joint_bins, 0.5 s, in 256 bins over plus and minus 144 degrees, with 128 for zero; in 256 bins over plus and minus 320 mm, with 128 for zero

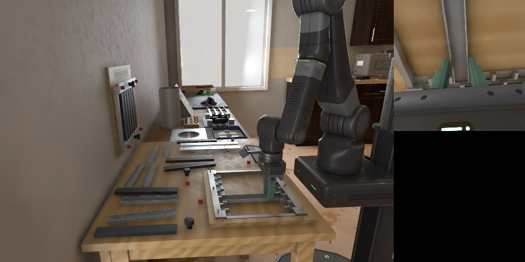R joints -32 39 123 1 19 31, 345 104 26, 0 0 -100, 0 -100 0, 32. Torso joints 459. Base. Camera 591 824 464, -2 -96 -29, -100 3 -3

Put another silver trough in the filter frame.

138 124 123 129 136 126 32 128 128 128 128
